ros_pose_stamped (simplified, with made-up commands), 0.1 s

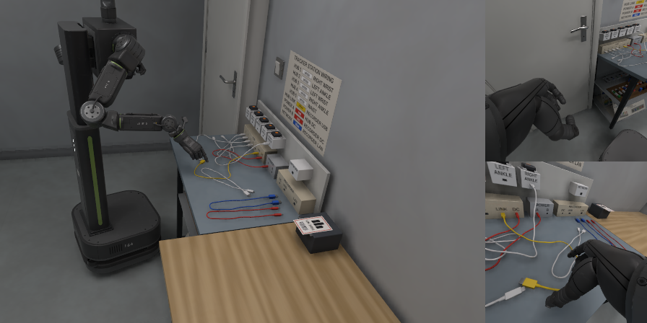R 256 -501 63, 38 16 -91, 37 -93 0, 55, tips 13 -6 104, 13 87 104, 6 36 62, -9 34 56, -18 32 50. L 271 317 181, -14 -51 -85, -97 26 0, 15, tips 14 -20 90, 14 -58 91, 6 -37 62, -8 -34 56, -18 -33 50. Base. Camera -400 -1719 843, 52 70 -49, 83 -54 10
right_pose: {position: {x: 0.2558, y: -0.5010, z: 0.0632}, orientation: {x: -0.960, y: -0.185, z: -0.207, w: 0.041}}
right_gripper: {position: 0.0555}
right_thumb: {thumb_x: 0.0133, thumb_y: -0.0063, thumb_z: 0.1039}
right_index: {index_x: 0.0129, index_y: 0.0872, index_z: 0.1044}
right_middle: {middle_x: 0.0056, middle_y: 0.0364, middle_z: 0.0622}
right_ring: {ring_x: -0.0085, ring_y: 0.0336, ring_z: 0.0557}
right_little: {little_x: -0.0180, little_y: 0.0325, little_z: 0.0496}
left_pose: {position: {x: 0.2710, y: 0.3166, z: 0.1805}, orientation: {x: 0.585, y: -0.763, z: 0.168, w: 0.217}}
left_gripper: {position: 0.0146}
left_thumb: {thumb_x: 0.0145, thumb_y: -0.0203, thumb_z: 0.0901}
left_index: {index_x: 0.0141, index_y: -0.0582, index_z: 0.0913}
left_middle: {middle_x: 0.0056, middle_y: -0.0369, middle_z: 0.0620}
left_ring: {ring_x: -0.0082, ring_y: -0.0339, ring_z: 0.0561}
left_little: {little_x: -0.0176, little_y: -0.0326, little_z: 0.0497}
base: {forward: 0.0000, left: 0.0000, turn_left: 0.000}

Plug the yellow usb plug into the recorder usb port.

right_pose: {position: {x: 0.2705, y: -0.4977, z: 0.0525}, orientation: {x: -0.937, y: -0.257, z: -0.228, w: 0.062}}
right_gripper: {position: 0.0378}
right_thumb: {thumb_x: 0.0132, thumb_y: 0.0074, thumb_z: 0.0937}
right_index: {index_x: 0.0129, index_y: 0.0758, index_z: 0.0985}
right_middle: {middle_x: 0.0056, middle_y: 0.0365, middle_z: 0.0614}
right_ring: {ring_x: -0.0086, ring_y: 0.0336, ring_z: 0.0558}
right_little: {little_x: -0.0176, little_y: 0.0325, little_z: 0.0495}
left_pose: {position: {x: 0.2712, y: 0.3166, z: 0.1805}, orientation: {x: 0.585, y: -0.764, z: 0.167, w: 0.217}}
left_thumb: {thumb_x: 0.0145, thumb_y: -0.0204, thumb_z: 0.0900}
left_index: {index_x: 0.0143, index_y: -0.0588, index_z: 0.0920}
left_middle: {middle_x: 0.0056, middle_y: -0.0370, middle_z: 0.0613}
left_ring: {ring_x: -0.0082, ring_y: -0.0340, ring_z: 0.0558}
left_little: {little_x: -0.0178, little_y: -0.0330, little_z: 0.0496}
